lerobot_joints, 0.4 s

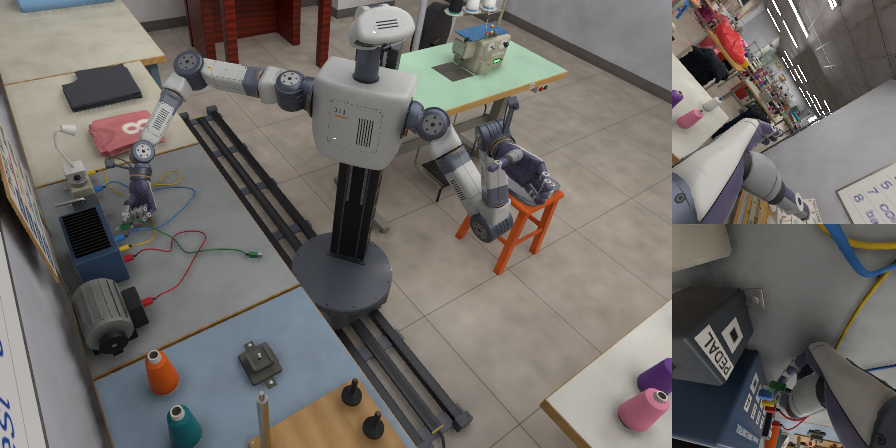R joints 73 92 -100 89 142 -23 126, 543 -557 847, 97 24 -6, -9 11 -99, 1, tips 16 36 123, 16 58 125, 7 45 63, -10 43 56, -22 42 51. L joints 31 44 30 142 23 -89 114, 448 433 1268, 96 -23 13, -24 -97 1, 96, tips 15 12 123, 21 -106 124, 4 -106 125, -13 -107 122, -28 -104 102. Torso joints 617. Base. Camera 1285 243 1851, -69 -16 -71, -30 95 8
{"right_j1.pos": 72.8, "right_j2.pos": 91.7, "right_j3.pos": -100.4, "right_j4.pos": 88.9, "right_j5.pos": 142.1, "right_j6.pos": -22.5, "right_j7.pos": 125.9, "right_grip.pos": 1, "right_thumb_x.pos": 15.6, "right_thumb_y.pos": 35.8, "right_thumb_z.pos": 123.5, "right_index_x.pos": 15.9, "right_index_y.pos": 58.3, "right_index_z.pos": 124.7, "right_middle_x.pos": 6.7, "right_middle_y.pos": 44.9, "right_middle_z.pos": 62.7, "right_ring_x.pos": -10.0, "right_ring_y.pos": 43.3, "right_ring_z.pos": 55.7, "right_little_x.pos": -21.8, "right_little_y.pos": 41.8, "right_little_z.pos": 51.0, "left_j1.pos": 30.8, "left_j2.pos": 44.1, "left_j3.pos": 29.8, "left_j4.pos": 142.4, "left_j5.pos": 23.3, "left_j6.pos": -89.2, "left_j7.pos": 114.0, "left_grip.pos": 100, "left_thumb_x.pos": 15.0, "left_thumb_y.pos": 12.0, "left_thumb_z.pos": 123.1, "left_index_x.pos": 21.1, "left_index_y.pos": -105.7, "left_index_z.pos": 124.2, "left_middle_x.pos": 4.0, "left_middle_y.pos": -106.2, "left_middle_z.pos": 125.3, "left_ring_x.pos": -12.6, "left_ring_y.pos": -106.9, "left_ring_z.pos": 121.5, "left_little_x.pos": -28.2, "left_little_y.pos": -104.4, "left_little_z.pos": 102.2, "t1.pos": 617.4, "forward.pos": 0.0, "left.pos": 0.0, "turn_left.pos": 0.0}

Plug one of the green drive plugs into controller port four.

{"right_j1.pos": 72.6, "right_j2.pos": 90.7, "right_j3.pos": -101.3, "right_j4.pos": 87.2, "right_j5.pos": 147.9, "right_j6.pos": -20.5, "right_j7.pos": 118.4, "right_grip.pos": 0, "right_thumb_x.pos": 17.5, "right_thumb_y.pos": 50.2, "right_thumb_z.pos": 118.3, "right_index_x.pos": 18.0, "right_index_y.pos": 44.0, "right_index_z.pos": 119.2, "right_middle_x.pos": 6.6, "right_middle_y.pos": 44.2, "right_middle_z.pos": 63.3, "right_ring_x.pos": -10.4, "right_ring_y.pos": 42.9, "right_ring_z.pos": 55.7, "right_little_x.pos": -21.1, "right_little_y.pos": 41.0, "right_little_z.pos": 51.5, "left_j1.pos": 30.8, "left_j2.pos": 44.1, "left_j3.pos": 29.9, "left_j4.pos": 142.4, "left_j5.pos": 23.4, "left_j6.pos": -89.2, "left_j7.pos": 114.0, "left_grip.pos": 100, "left_thumb_x.pos": 15.0, "left_thumb_y.pos": 12.0, "left_thumb_z.pos": 123.1, "left_index_x.pos": 21.1, "left_index_y.pos": -105.6, "left_index_z.pos": 124.2, "left_middle_x.pos": 4.0, "left_middle_y.pos": -106.2, "left_middle_z.pos": 125.3, "left_ring_x.pos": -12.6, "left_ring_y.pos": -106.9, "left_ring_z.pos": 121.5, "left_little_x.pos": -28.2, "left_little_y.pos": -104.4, "left_little_z.pos": 102.2, "t1.pos": 617.4, "forward.pos": 0.1, "left.pos": 0.2, "turn_left.pos": 0.0}
